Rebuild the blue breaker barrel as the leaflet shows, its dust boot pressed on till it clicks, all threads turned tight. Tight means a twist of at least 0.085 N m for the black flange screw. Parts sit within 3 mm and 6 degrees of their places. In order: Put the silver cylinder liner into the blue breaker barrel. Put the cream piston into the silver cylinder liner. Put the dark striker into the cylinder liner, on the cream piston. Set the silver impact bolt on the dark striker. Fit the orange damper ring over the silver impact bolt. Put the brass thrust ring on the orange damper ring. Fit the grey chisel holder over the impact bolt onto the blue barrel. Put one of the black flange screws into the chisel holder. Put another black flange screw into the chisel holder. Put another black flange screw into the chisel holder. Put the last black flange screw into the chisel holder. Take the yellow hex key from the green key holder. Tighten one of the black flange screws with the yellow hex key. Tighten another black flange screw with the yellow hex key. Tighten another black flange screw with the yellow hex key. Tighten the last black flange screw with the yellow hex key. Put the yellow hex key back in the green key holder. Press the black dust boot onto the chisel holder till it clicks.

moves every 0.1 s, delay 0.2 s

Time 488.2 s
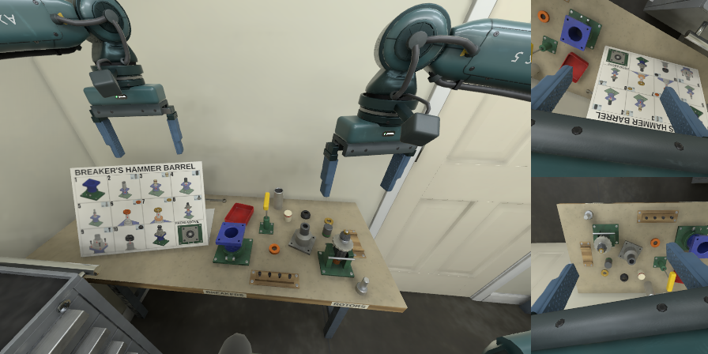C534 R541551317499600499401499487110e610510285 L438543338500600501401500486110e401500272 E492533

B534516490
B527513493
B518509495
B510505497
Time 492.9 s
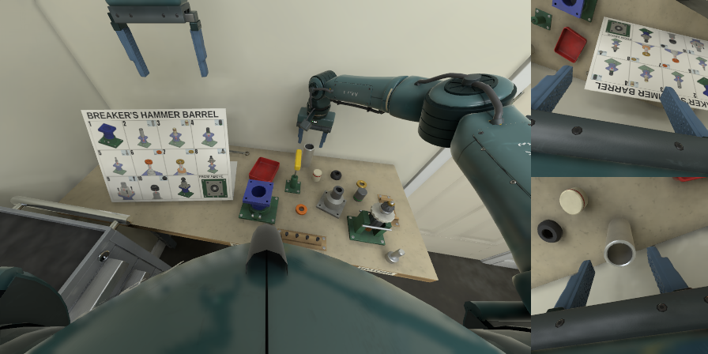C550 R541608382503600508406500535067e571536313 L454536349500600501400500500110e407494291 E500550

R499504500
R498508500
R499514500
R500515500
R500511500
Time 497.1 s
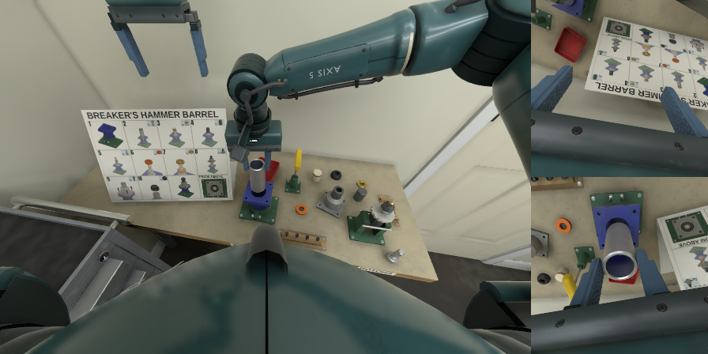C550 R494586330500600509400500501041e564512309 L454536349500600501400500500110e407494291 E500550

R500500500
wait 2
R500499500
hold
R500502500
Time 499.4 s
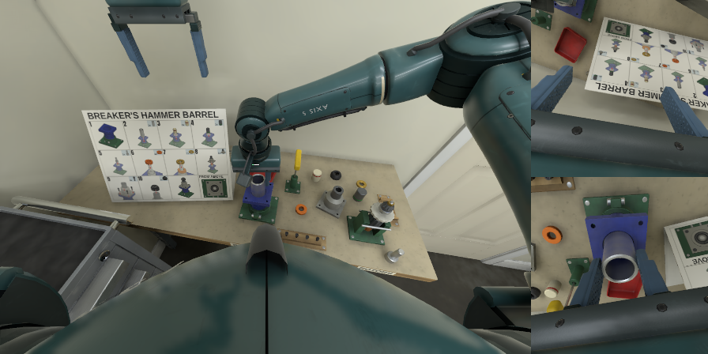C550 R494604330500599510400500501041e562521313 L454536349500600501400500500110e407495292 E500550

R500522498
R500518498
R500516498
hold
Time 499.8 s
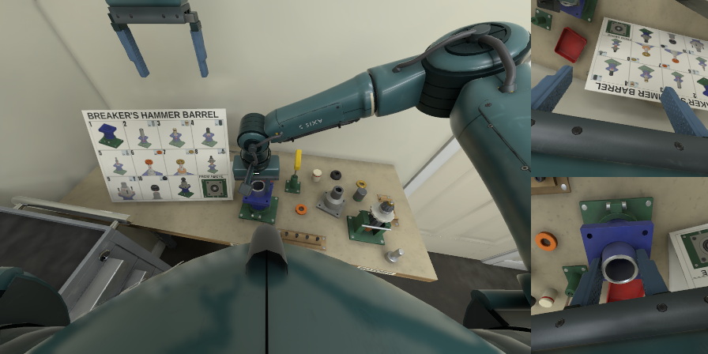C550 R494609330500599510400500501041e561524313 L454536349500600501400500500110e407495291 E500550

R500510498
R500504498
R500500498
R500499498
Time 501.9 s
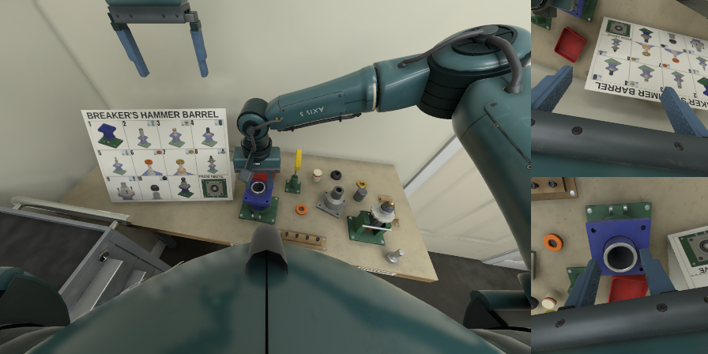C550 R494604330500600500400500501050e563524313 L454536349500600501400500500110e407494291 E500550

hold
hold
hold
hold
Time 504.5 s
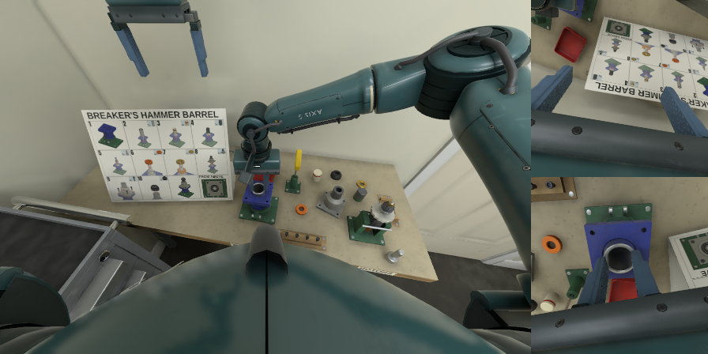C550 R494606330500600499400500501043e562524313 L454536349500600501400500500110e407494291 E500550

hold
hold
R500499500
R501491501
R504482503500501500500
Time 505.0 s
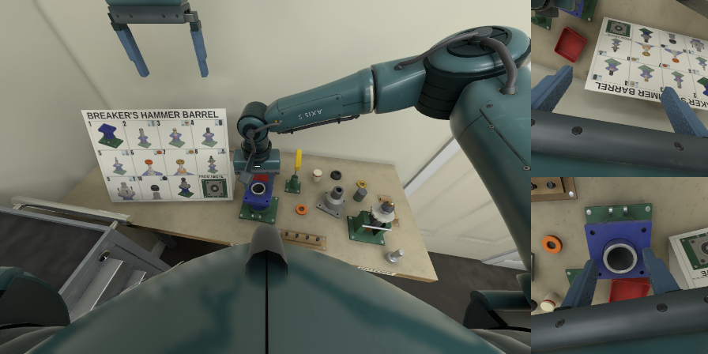C550 R494606330500600499400500501056e562524313 L454536349500600501400500500110e407494291 E500550

R511476507500503500500
R518474511500504500500
R527474517500504500500
R535477521500505500500
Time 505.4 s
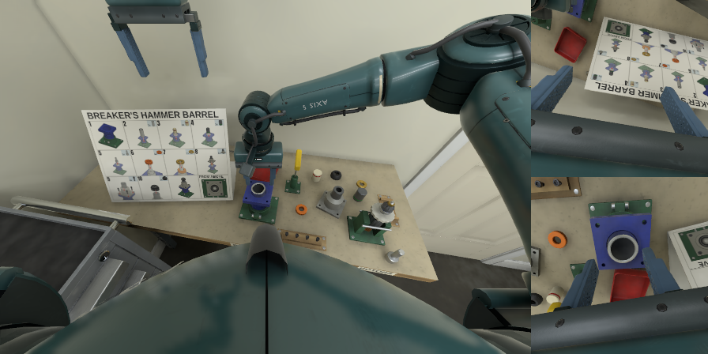C550 R499597333500600500400500504056e567519312 L454536349500600501400500500110e407495291 E500550

R541480524500505499500
R543482526500505499500
R544484527500505500500
R544485527500506500500e524496490
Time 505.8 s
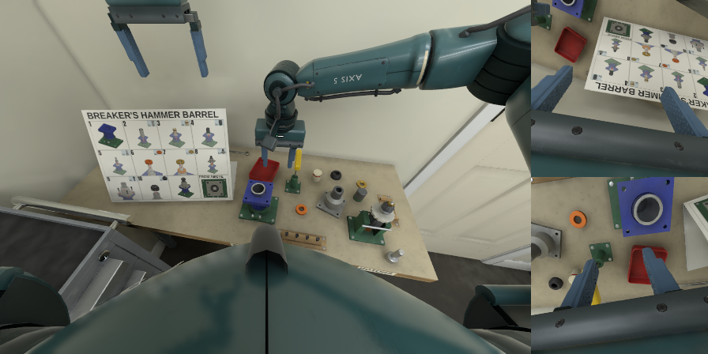C550 R512589341500600500401500510056e579517308 L454536349500600501400500500110e407495291 E500550

R543488526500505499500e519496491
R541491525500505499500
R536497522500504500500
R531504519500504500500
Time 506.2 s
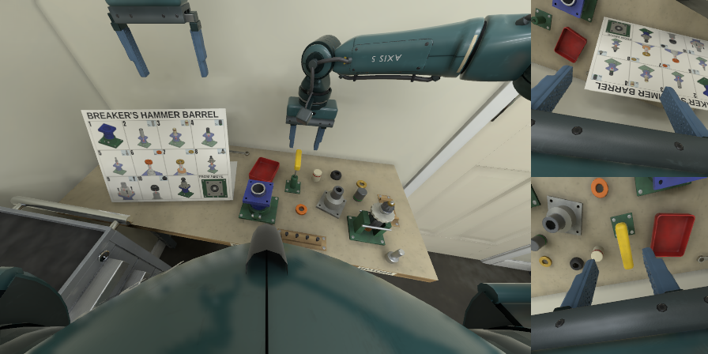C550 R532582353500600500402500519056e588516305 L454536349500600501400500500110e407495291 E500550

R526511516500503499500
R522518513500503499500
R517526510500503500500
R513533507501504500500
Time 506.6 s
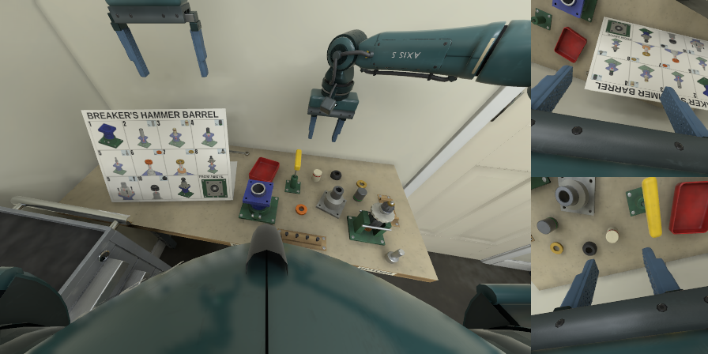C550 R543585360500600499403500523056e591519304 L454536349500600501400500500110e407495291 E500550

R508540504501504500500
R504546502500504500500e497520505
R501548501500504500500e494521506
R500547500500505500500e493522506
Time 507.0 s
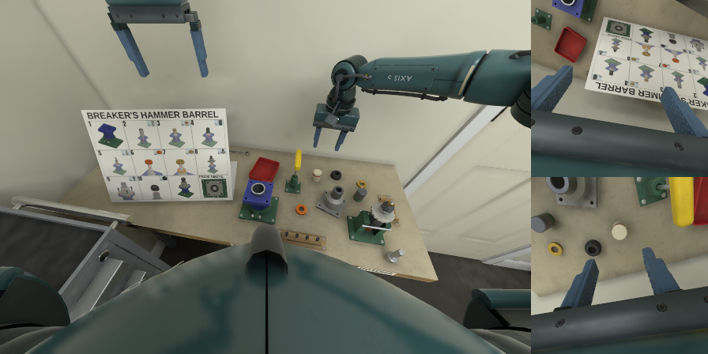C550 R548600362500600500404500528056e591527305 L454536349500600501400500500110e407494291 E500550

R500538499500504500500e494517504
R499528499e495514503
R499517500501501500500
R500510500
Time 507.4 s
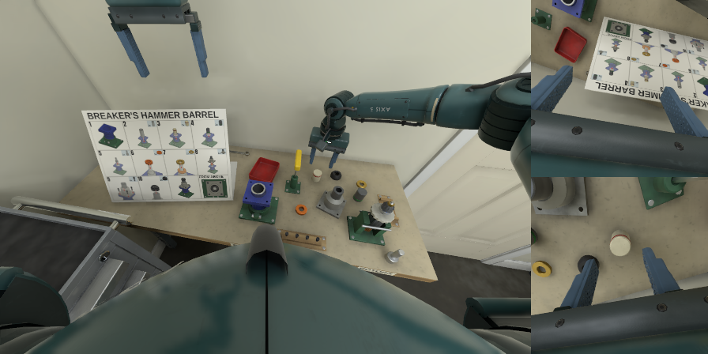C550 R548619362500600499406500534056e589535307 L454536349500600501400500500110e407494291 E500550

R500505500
R500503500
hold
hold
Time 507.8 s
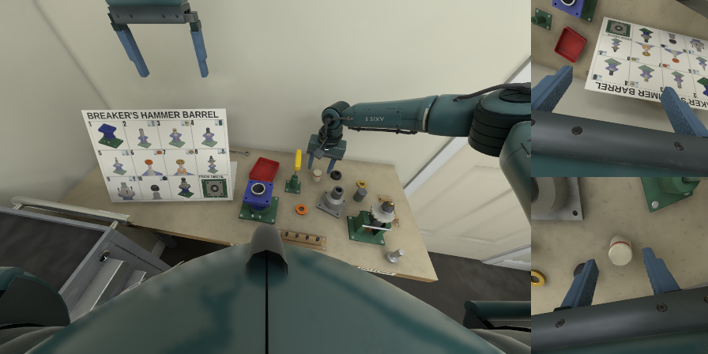C550 R548622362500600500406500535056e589537308 L454537349500600501400500500110e407495291 E500550

hold
R500504501
R499509501
R499514500
R499514500
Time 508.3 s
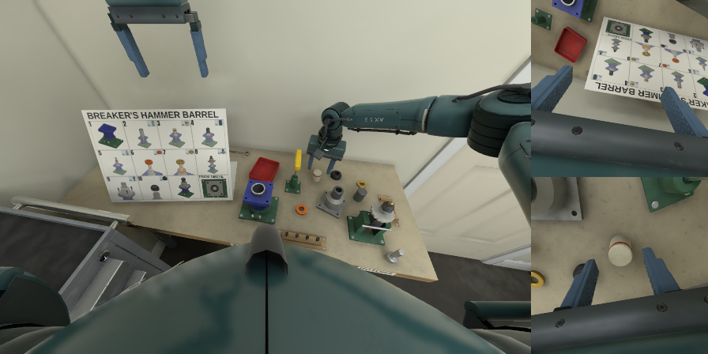C550 R548624363500600500406500535056e588538308 L454537349500600501400500500110e407495291 E500550

R500509500
hold
hold
R500500500
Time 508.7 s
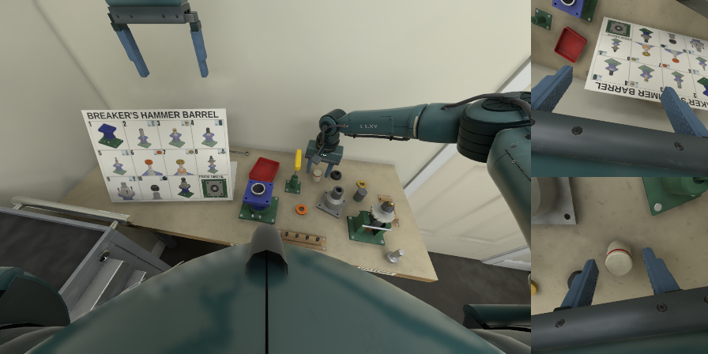C550 R548628363500600500406500535056e587540308 L454537349500600501400500500110e407495291 E500550

R500500500500500500460
R500500500500500500460
R500500500500500500460
R500500500500500500460
R500500500500500500466
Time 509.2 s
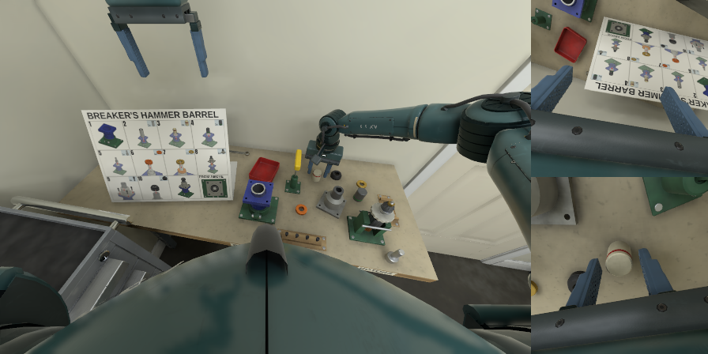C550 R548628363500600500406500535034e587540308 L454537349500600501400500500110e407495291 E500550

hold
R500498500
R500484501500499500500
R500468501500498500500
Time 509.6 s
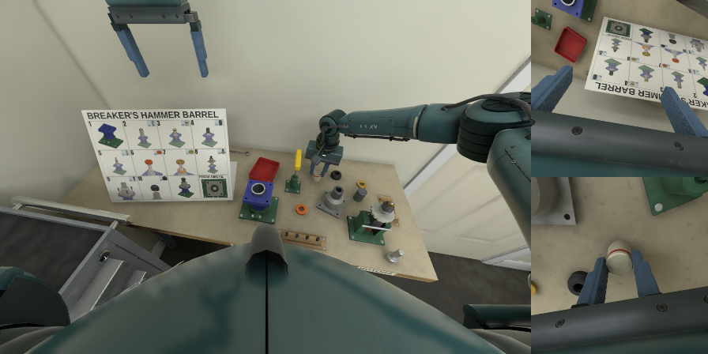C550 R548628363500600500406500535030e587540308 L454537349500600501400500500110e407495291 E500550

R500454501500497500500
R500448500499496500500
R500444500499495500500
R499445500500495500500e503471495
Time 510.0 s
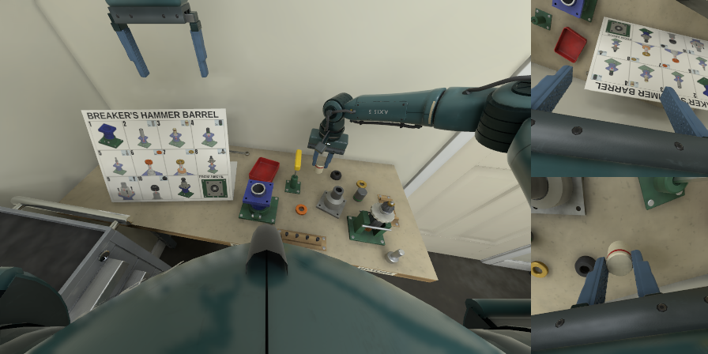C550 R548610363500600500405500531030e590531306 L454537349500600501400500500110e407495291 E500550

R496450498500495500500
R493455496500496500500
R488463493499496499500
R484470491499497500500
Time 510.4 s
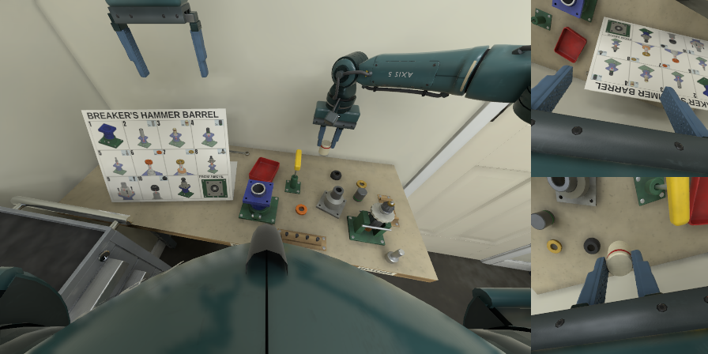C550 R546589362499600500403499524030e592521304 L454537349500600501400500500110e407495291 E500550

R480479488500497500500
R476486486500497500500
R469494482500496500500
R463499478500496500500
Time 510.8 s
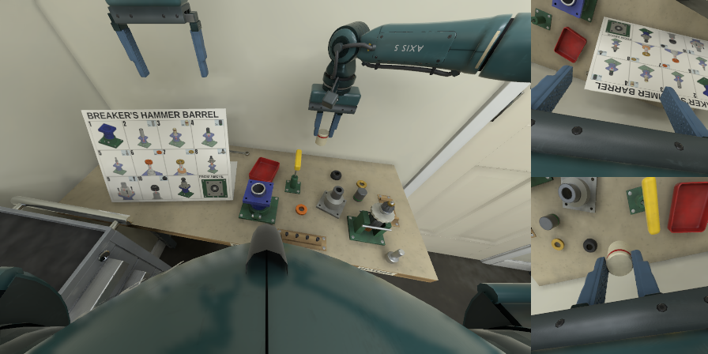C550 R538579357500600500402500519030e589516304 L454536349500600501400500500110e407495291 E500550

R458505475500496500500e482494506
R455509473500495501500e478495507
R454512472500495501500
R454513471500495501500
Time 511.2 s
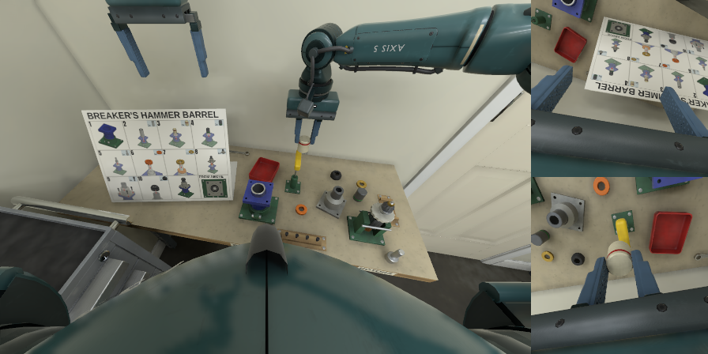C550 R519581345500600500401500512030e582513306 L454537349500600501400500500110e407494291 E500550

R454515472500494500500
R456516473499494500500
R462517477499496501500
R472517483500497501500
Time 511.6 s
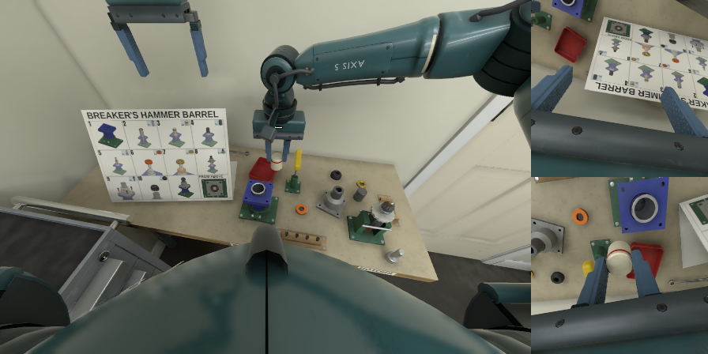C550 R502587335500600500400500505030e570515310 L454536349500600501400500500110e407494291 E500550

R484515490
R493513496500498500500e492503502
R498511499
R500508500
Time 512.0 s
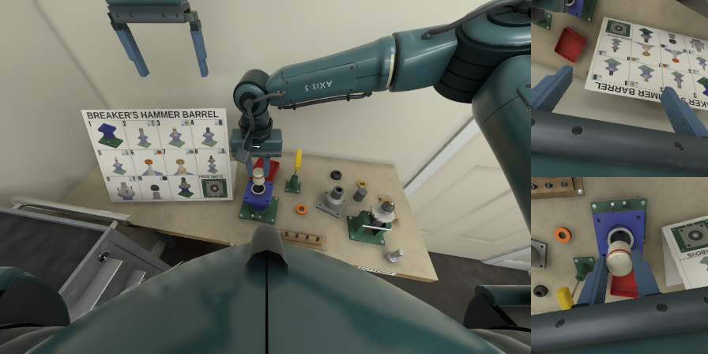C550 R494593330500600500400500501030e563518311 L454536349500600501400500500110e407494291 E500550

R501505500
R501502500
R500501500
hold
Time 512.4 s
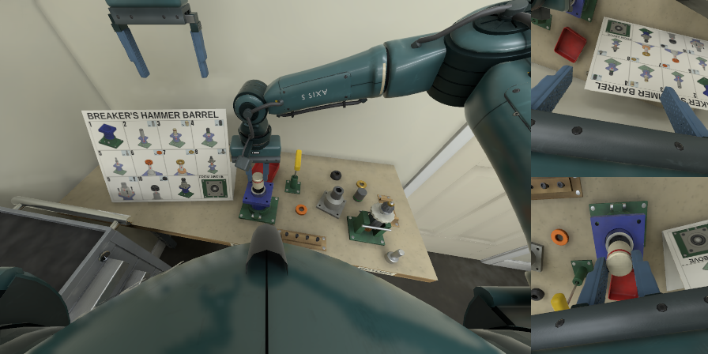C550 R494596330500600499400500501030e563519312 L454537349500600501400500500110e407495291 E500550

hold
hold
R500504499
R500508499
R500511499
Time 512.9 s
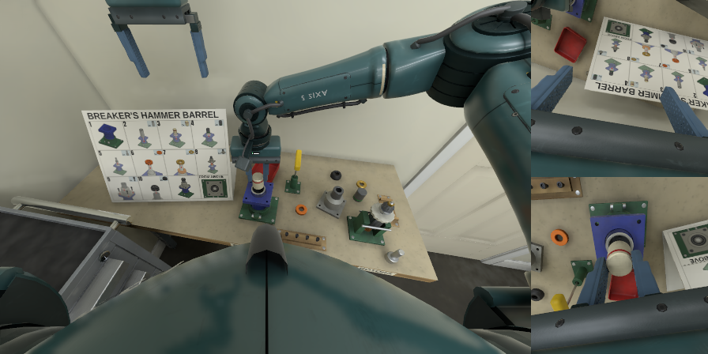C550 R494597330500600500400500501030e563519312 L454537349500600501400500500110e407495291 E500550

R500512499
R500514499
R500516500
R500514500
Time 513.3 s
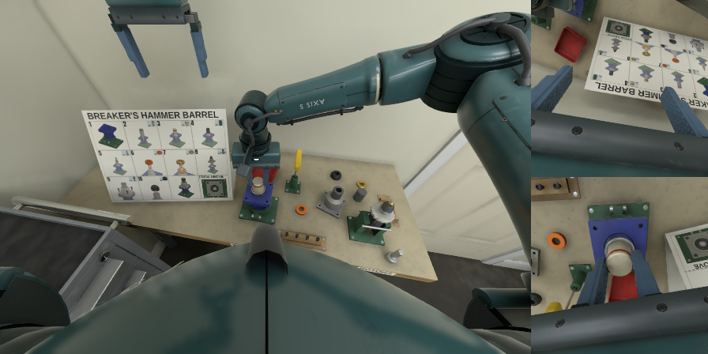C550 R494603330500600499400500501030e562522313 L454537349500600501400500500110e407495291 E500550

R500510500
hold
hold
R500500500
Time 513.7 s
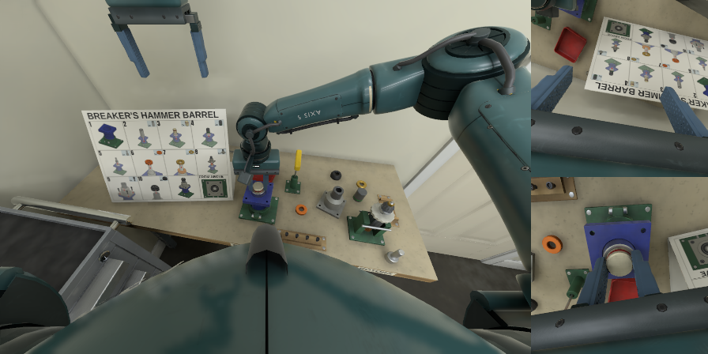C550 R494606330500600499400500501030e562524313 L454537349500600501400500500110e407495291 E500550

hold
R500500500500500500526
hold
hold
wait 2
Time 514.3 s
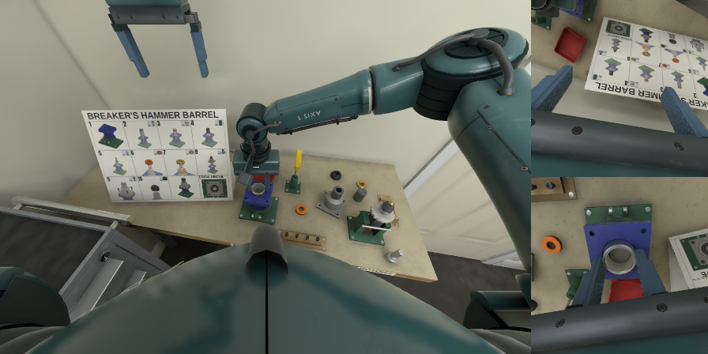C550 R494606330500600500400500501047e562524313 L454537349500600501400500500110e407495291 E500550

hold
R500498500
R501489500500501500500
R503480500500502500500
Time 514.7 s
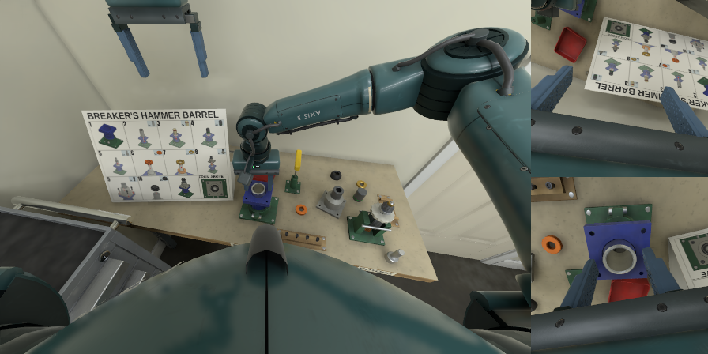C550 R494606330500600499400500501056e562524313 L454537349500600501400500500110e407495291 E500550

R507478498500504500500
R512481496500506500500
R523486494500507500500
R532491491500509500500e530487491
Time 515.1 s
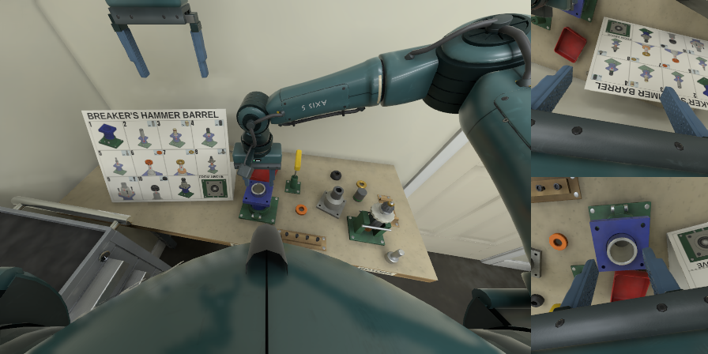C550 R496599329500600500400500505056e566519312 L454537349500600501400500500110e407495291 E500550

R542498488500511500500e538489488
R548503486500512500500e543492485
R551506487500513500500
R551507489499513500500
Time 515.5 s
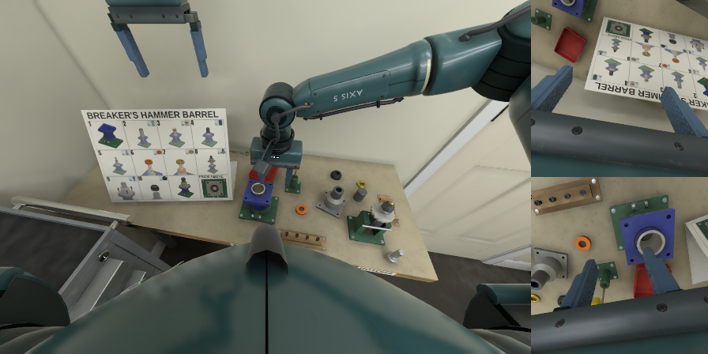C550 R511596325500600500402500519056e581515307 L454536349500600501400500500110e407494291 E500550

R552509494499513500500
R552509499500513499500
R553509504500513499500e537505475
R552509509500513499500e533506475
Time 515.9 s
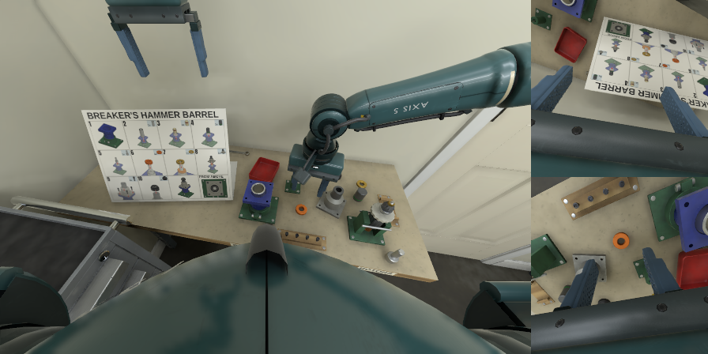C550 R532599322499600500407499537056e600516298 L454536349500600501400500500110e407495291 E500550

R551509515500513500500e532514475
R551509519500513500500e528520477
R550510522500513499500
R549512523500514499500
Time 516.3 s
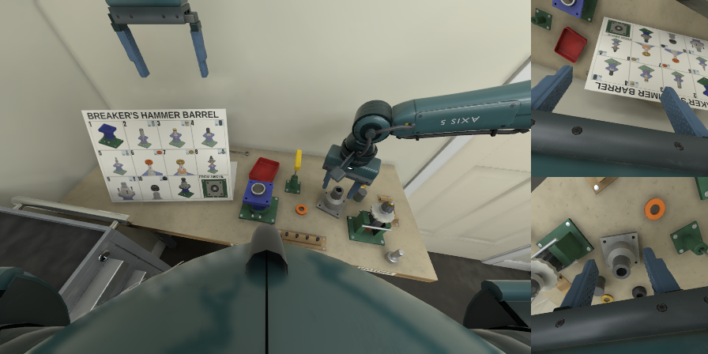C550 R554603326499600500416499554056e614522287 L454537349500600501400500500110e407495291 E500550

R544515522500513499500
R539519520500512499500
R529521515500509499500e504516498
R518520510501507500500e503516499
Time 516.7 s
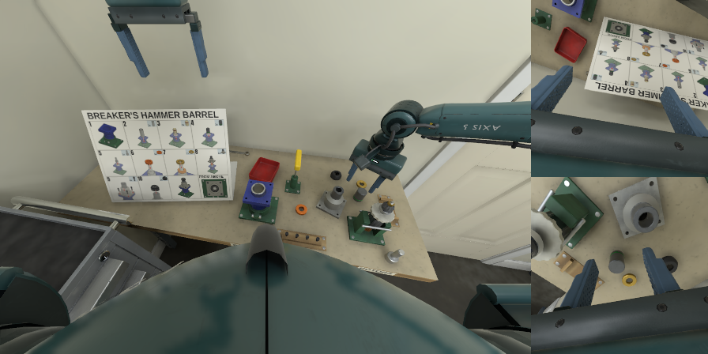C550 R573609335500600500428500569056e619527283 L454537349500600501400500500110e407495291 E500550

R509518505501505500500
R504516502501504500500
R501514500500503500500
R500510500
